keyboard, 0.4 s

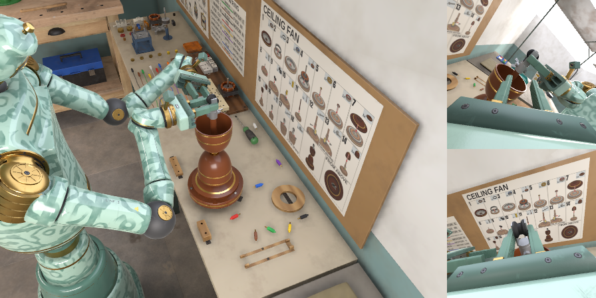R -38 697 915, 91 0 41, 41 1 -91, 26. L -73 739 1002, 38 -1 -93, -82 -48 -33, 38. Base. Camera 1103, 0 70 72, 100 1 0

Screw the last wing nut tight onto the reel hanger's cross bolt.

R> z24
